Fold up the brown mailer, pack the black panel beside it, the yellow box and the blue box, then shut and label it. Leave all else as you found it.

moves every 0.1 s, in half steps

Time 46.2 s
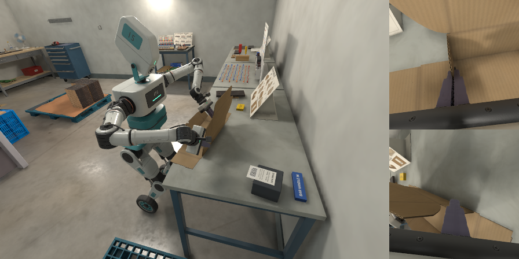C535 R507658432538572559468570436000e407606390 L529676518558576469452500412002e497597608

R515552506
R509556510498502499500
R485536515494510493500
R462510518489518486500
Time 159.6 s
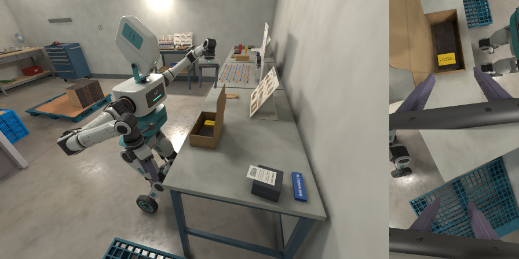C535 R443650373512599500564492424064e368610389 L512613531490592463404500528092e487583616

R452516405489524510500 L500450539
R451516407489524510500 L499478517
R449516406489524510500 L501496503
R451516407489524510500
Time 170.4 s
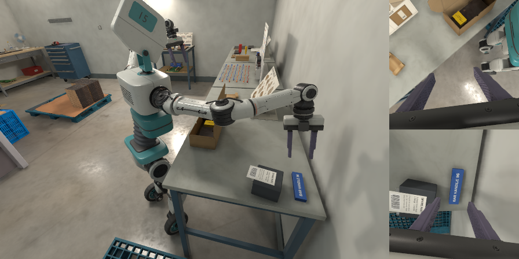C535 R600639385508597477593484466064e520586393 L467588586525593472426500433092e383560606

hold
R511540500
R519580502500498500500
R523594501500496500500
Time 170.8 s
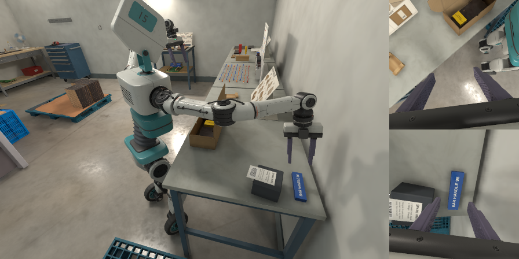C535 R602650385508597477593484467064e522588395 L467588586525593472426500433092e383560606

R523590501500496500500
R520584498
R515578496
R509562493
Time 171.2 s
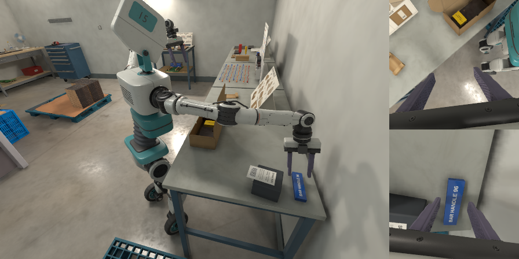C535 R606669385508597476594484468064e526592400 L467588586525593472426500433092e383560606

R505546493
R503536497
R500532500
R500518500
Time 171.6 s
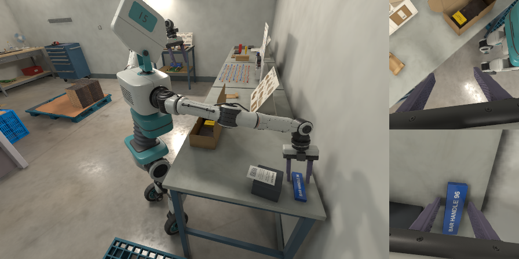C535 R607677384508597477594484469064e527596403 L467588586525593472426500433092e383560606

hold
R500500500
hold
R500500500500500500460
R500500500500500500460
R500500500500500500460
hold
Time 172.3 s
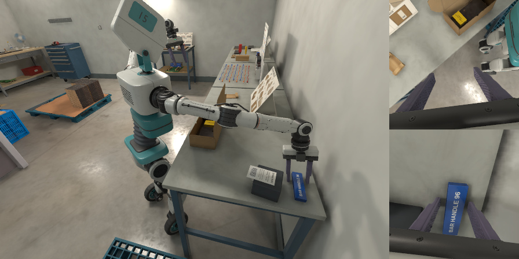C535 R607677384509597477594484469058e527596402 L467588586525593472426500433092e383560606

hold
R500500500500500500460
R500500500500500500490
R500500500500500500490
R500498500500500500490
R500482500
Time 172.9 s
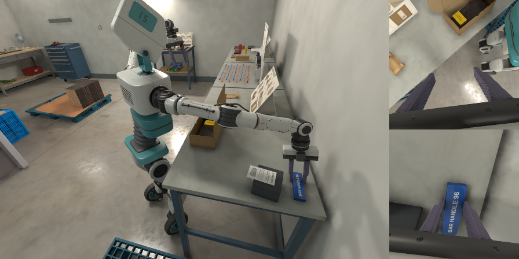C535 R607676384509597477594484469042e527596402 L467588586525593472426500433092e383560606

R500462500
R498448504
R496440509
R494428513
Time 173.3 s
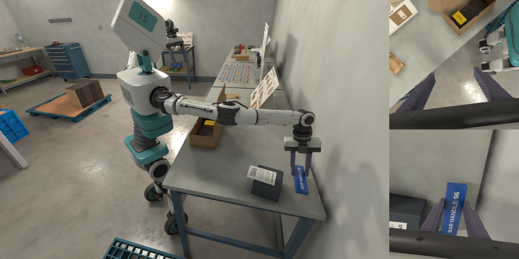C535 R606664385509597477594484469042e526592400 L467588586525593472426500433092e383560606

R494418515
R495422517
R494434513e499474502
R497462507
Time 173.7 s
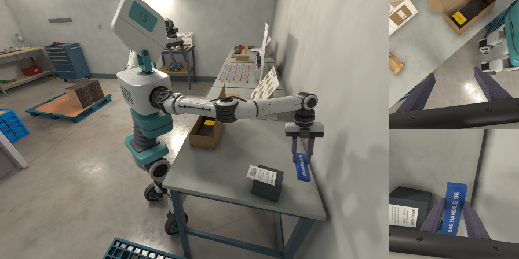C535 R605648388509597477594484468042e524587398 L467588586525593472426500433092e383560606

hold
hold
hold
hold
B500500498
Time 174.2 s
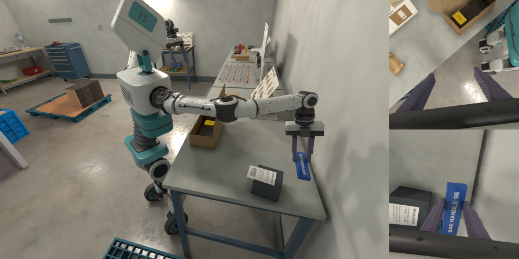C535 R605648388509597477594484469042e524586399 L467588586525593472426500433092e383560606

B500500491
B500500482
B500500473
R499500497 L501500498 B500500465
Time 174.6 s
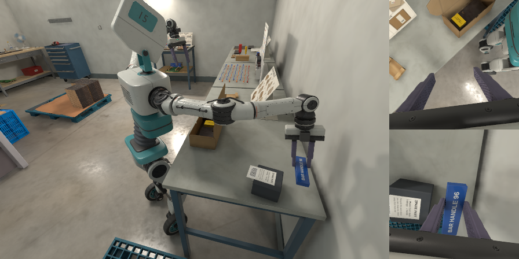C535 R600648379508597476592484464042e520586393 L472588583524593471422500437092e389560607

B500500456
B500500448
R498500499 L501500498 B501500442
B501500436
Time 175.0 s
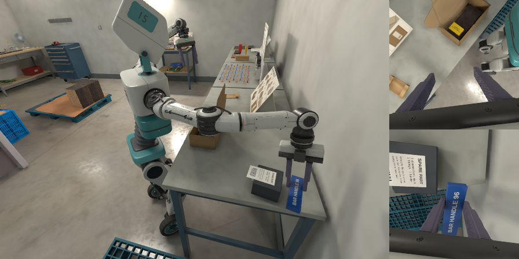C535 R581648351504597475585484450042e505586377 L487588572519593467413500450092e409560610

R499498497 B500500431
B500500427
B500500424
L502500501 B501500422
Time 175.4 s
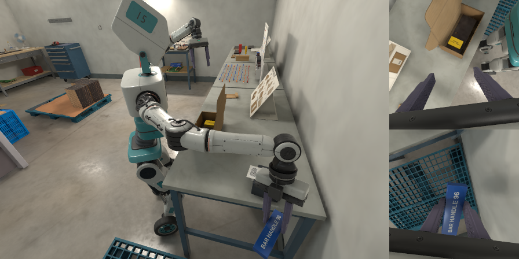C535 R548648316498597475572484432042e479586359 L506588553511593464404500471092e438560607

B501500421
L500500500 B500500421
B500500423
B500500426
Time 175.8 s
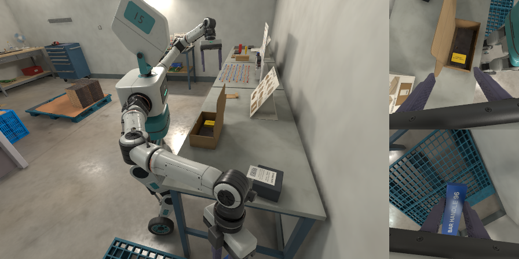C535 R503648288492597477553484417042e447586347 L521588529502593463400500495092e469560597

B500500429
B501500433
B501500439
R502500501 B500500445
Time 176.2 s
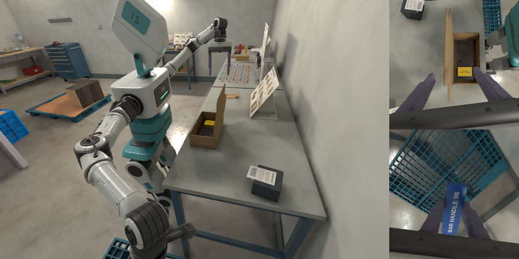C535 R461648274488597479534484407042e419586343 L529588505494593463401500516092e492560583

B500500452
B500500460
R502498501 B500500468
R504498502 L501500503 B500500477
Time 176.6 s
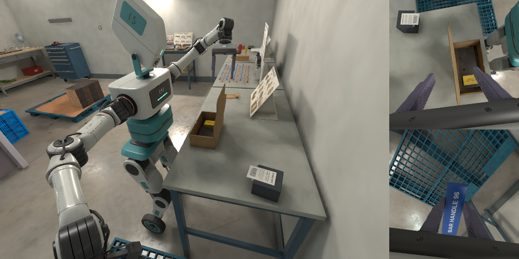C535 R434648269485597480522484404042e401586344 L531588490489593464404500528092e504560572

B500500487
R504498502 L500500504 B499500497
B492500511
B479499529
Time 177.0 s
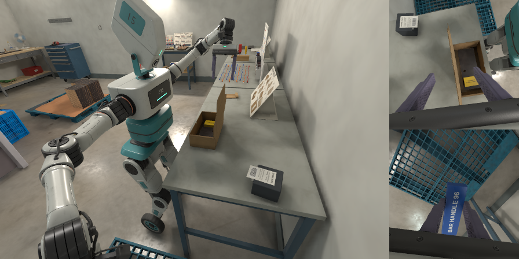C535 R432648270485597481521484404042e399586344 L530588490489593464404500529092e504560572

R499496502 B467499546
R498496504500498500500 B460498555
R501498503 B458498557
L500500500 B463498551
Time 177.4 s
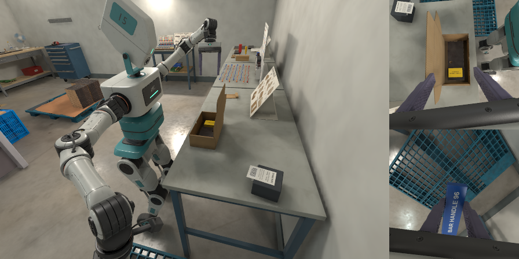C535 R450648281488597479537484408042e406586349 L511588514495593463401500514092e473560591

B473499538
B486500520
R502502496 L506502496
R499502497
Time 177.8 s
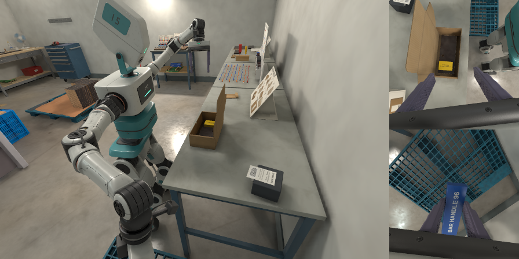C535 R457648287489597478544484411042e408586351 L501588524498593462400500506092e457560598

hold
hold
L497500501
hold
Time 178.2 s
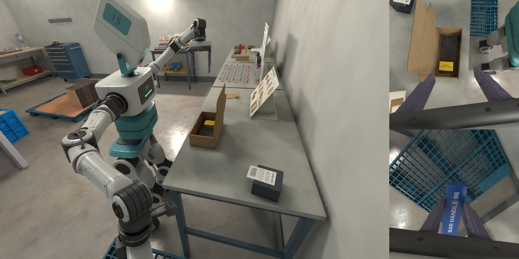C535 R457648286489597478543484411042e408586351 L502588523498593463400500507092e458560597

hold
hold
R510498543500494500500
R522498586500490500500
R523498602500488500500
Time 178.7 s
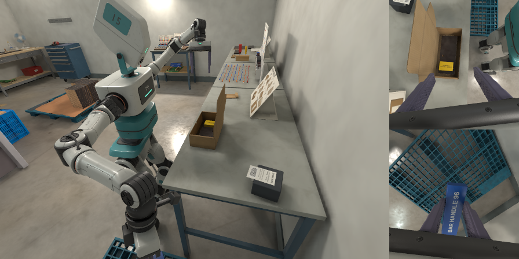C535 R459648295491597477547484413042e401588350 L501588523498593463400500507092e458560597

R523500604502488501500
R524500604502488501500
R524500606502488501500
R524500606502488501500
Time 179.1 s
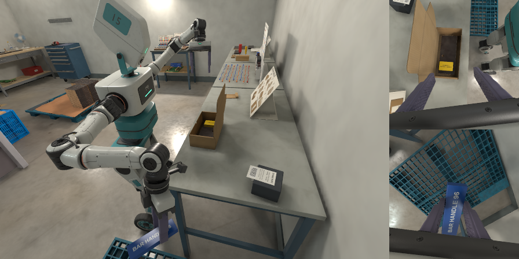C535 R465648319493597475555483418042e396590350 L501588523497593463400500507092e458560597

R524500604504488502500
R524500604504488502500
R526500607502486501500e523484503
R526498607500486500500e529480504
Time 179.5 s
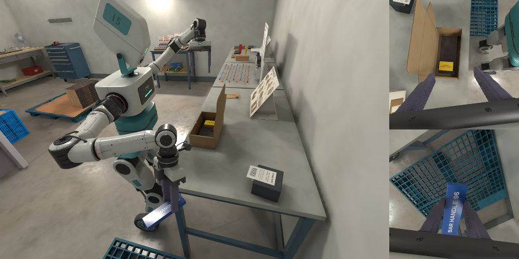C535 R470648342495597475563484424042e399588350 L501588523497593463400500507092e458560597

R524498604502488501500e533476505
R524502604502488501500
R526500605502488501500
R524500604502488501500
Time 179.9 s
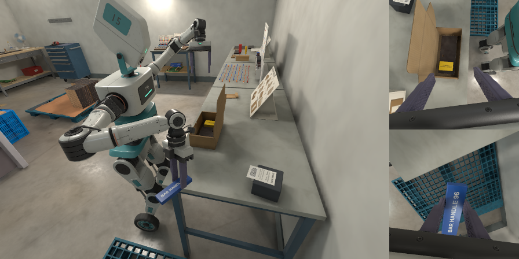C535 R476648365497597475570484431042e409583352 L501588523498593463400500507092e458560597

R524500604503486499500
R526500605503486499500
R524500604502488501500e571472533
R524502604500488500500e574468541
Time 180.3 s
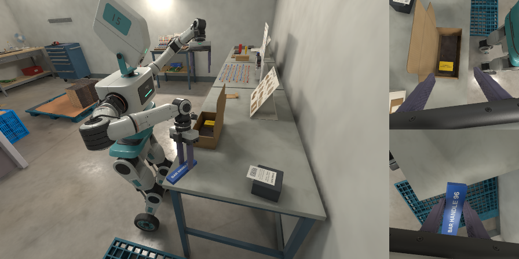C535 R481648388499597475577485438042e424578358 L501588523498593463400500507092e458560597

R524500604500486500500
R525500603502486501500
R525502603503488499500
R524502604501488498500
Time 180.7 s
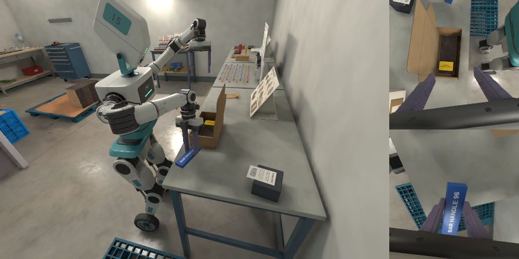C535 R487648412502597475583484446042e440573369 L501588523498593463400500507092e458560597

R524502604500488500500
R525500603500486500500e561488575
R525502603503486499500e554490576
R524502604503488499500e550492581
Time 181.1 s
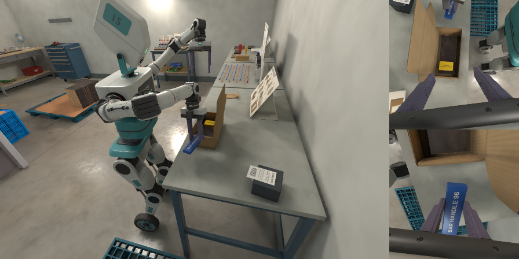C535 R492649435504597475588485454042e455571386 L502588523498593463400500507092e458560597

R524502604501488498500
R526500605501486498500
R525500603500486500500
R525502603500488500500
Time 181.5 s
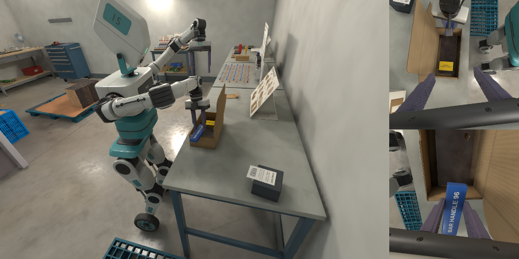C535 R498649458506597476592485463042e465572407 L501588523498593463400500507092e458560597

R525502603501488498500
R524502600501486498500
R523500593501488498500
R516500559503492499500
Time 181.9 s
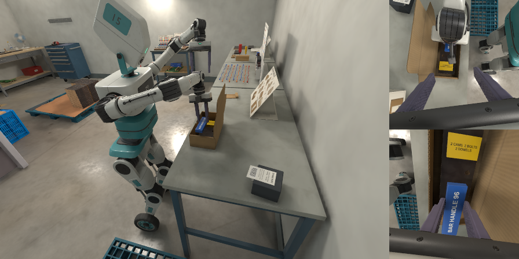C535 R503649481508597476595485472042e468575428 L501588523498593463400500507092e458560597

R506500520
hold
hold
hold
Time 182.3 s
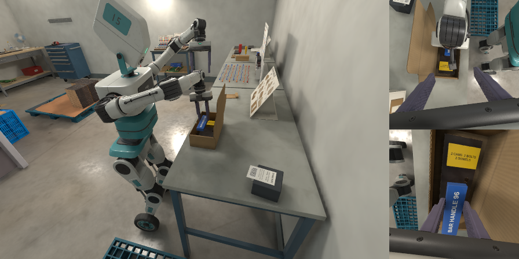C535 R504650483509597478595485473042e468575430 L501588523498593463400500507092e458560597

hold
hold
R503498499
hold
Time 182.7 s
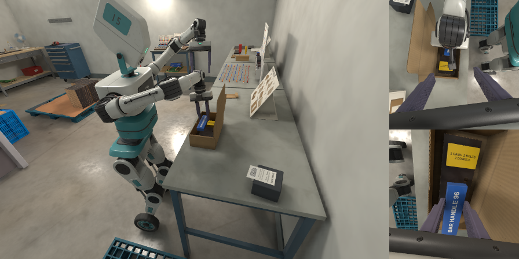C535 R504649483509597478595485473042e468575430 L501588523498593463400500507092e458560597

R500500500498500499500
hold
hold
R510518498
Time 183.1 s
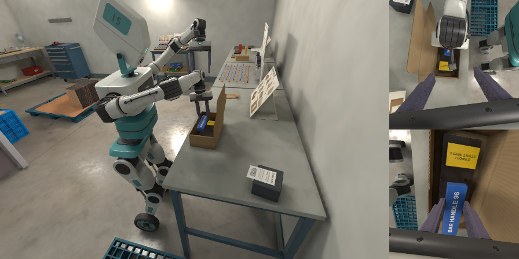C535 R504650483510597477595484473042e468575430 L501588523498593463400500507092e458560597

R517536496500502500500
R514546497
R507550499
R502554501
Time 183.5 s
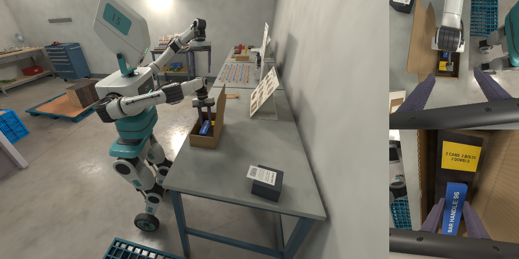C535 R507661483509597477595485472042e470581431 L501588523498593463400500507092e458560597

R500556500
R500544500
R500528500
R500522500
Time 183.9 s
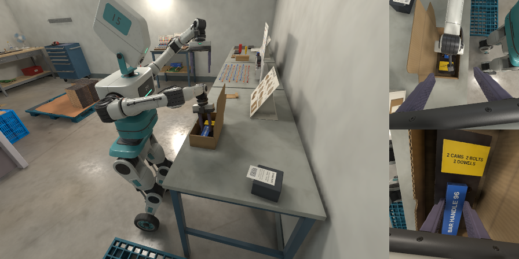C535 R507670483509597477595484472042e470586432 L501588523498593463400500507092e458560597

R500520500
R500512500
hold
hold
R500500500
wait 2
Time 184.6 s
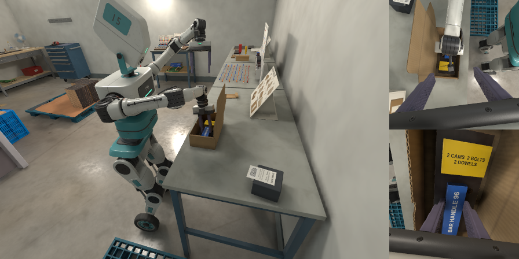C535 R507671483509597477595484472042e471587432 L501588523498593463400500507092e458560597

hold
R500500500500500500510 L500500500500500500460
R500500500500500500508 L500500500500500500460
L500500500500500500460
hold
L500500500500500500477
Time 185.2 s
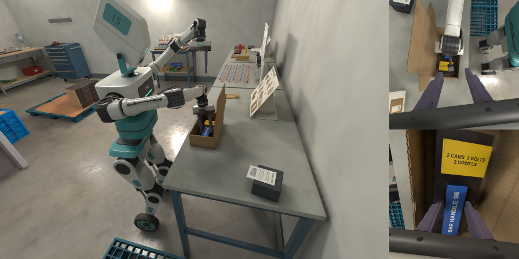C535 R507671483509597477595484472050e471587432 L501588523498593463400500507052e458560597

hold
L502502501
R500480500 L526522509504504500500
R500452500 L560550524509508500500
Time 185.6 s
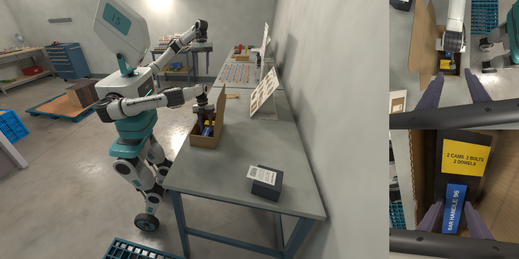C535 R507668483509597477595484472050e470586432 L506591525497594465400500509049e459560597

R500430500 L575566528509510500500
R498416499 L577568529510510498500
R487414490 L576566531512510497500
R472422475502500501500 L576566531512508497500
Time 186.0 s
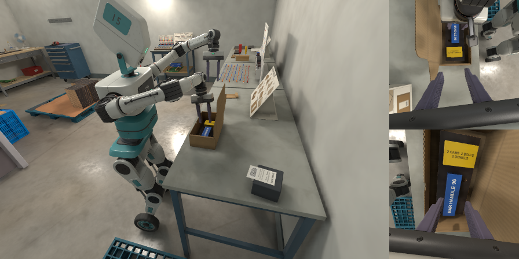C535 R505650481510597477595484472050e469577429 L523606532495596473401499517049e466565591

R466438448508498501500 L575568528510508498500e531514468
R465454424514498504500 L573568527511510496500
R467462411515498505500 L568562525511510496500
R465464409514498504500 L558554521509508495500
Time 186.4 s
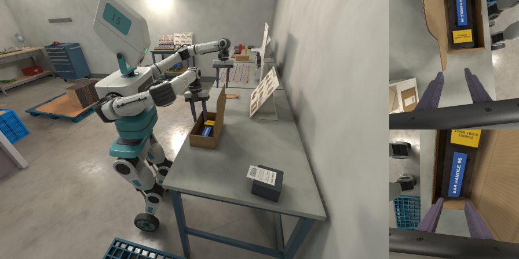C535 R497639464509599488595488473050e464570407 L538621537494598480403499524049e474569583

R468464408514500504500 L544544510511504494500
R471464407515500505500 L529536499516504494500
R478466405516498503500 L512528481523502492500
R489466406518498503500 L496522463528500490500
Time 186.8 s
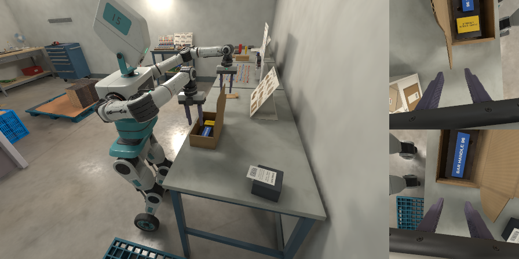C535 R492631444508600500596492473050e451571381 L543629536498600494403500526049e478571576

R513468410517498505500e441516429 L489518454533500490500
R542474418515498505500e462514457 L489518456533500490500
R565486441512498503500e490512487 L493512471520500494500
R576496465510498502500 L498504490507500499500
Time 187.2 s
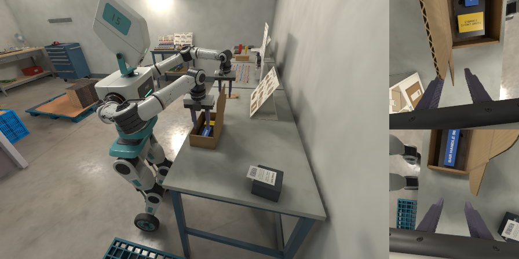C535 R502626428505599513596499474050e443574371 L541632528504599514403500526049e480568567

R571502487504500502500
R555506500497500503500
R536514518485500504500
R523520538473500506500
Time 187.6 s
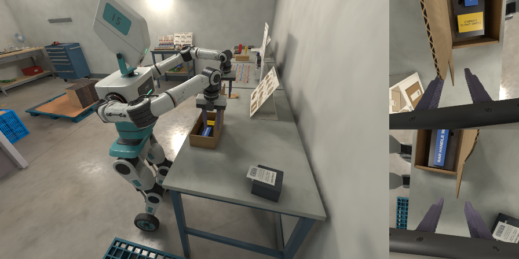C535 R512628430501600507597501474050e451575379 L541632528504599514403500526049e480567567

R516520548465500506500
R513518549465500506500
R508512532476500505500
hold
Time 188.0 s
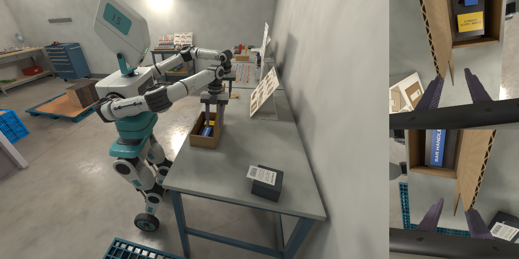C535 R515632438496599486597500474050e461572397 L541632528504599513403500526049e480568567

L499500497
hold
hold
hold
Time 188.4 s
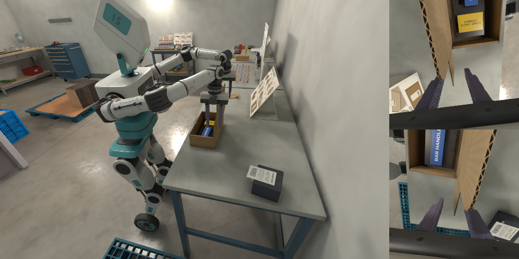C535 R515632438496599486597500474050e461572398 L541632528504599513403500526049e480568567

hold
R499502502 L499500502
L499502502
hold
hold
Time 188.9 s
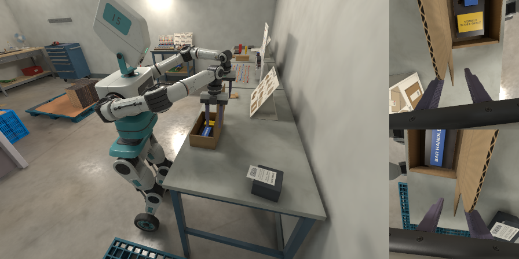C535 R515632438496599486597500474050e461572398 L541632528504599513403500526049e480568567

R496500500501504498460 L496500500501500498460
R490500502499506497460 L493500501499500497460
R488500503499506497460 L490498502497498497460
R488500503499506497500 L492498503
